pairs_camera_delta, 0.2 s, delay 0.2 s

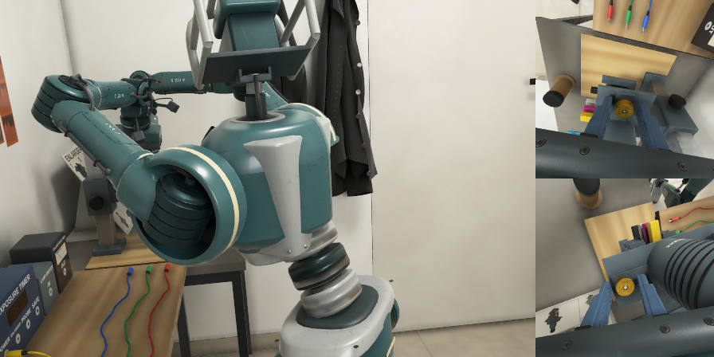R -330 -59 1443, 9 100 2, 2 1 -100, 37. L -317 -16 1289, -4 87 49, -100 0 -8, 37. Base. Camera 562, -7 -96 -27

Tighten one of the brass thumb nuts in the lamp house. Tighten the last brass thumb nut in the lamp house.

R: position x=+0 y=+0 z=+0 rotation rx=-4.0 ry=-47.5 rz=-0.9 | L: position x=+0 y=-1 z=+0 rotation rx=+1.8 ry=-41.5 rz=-23.4
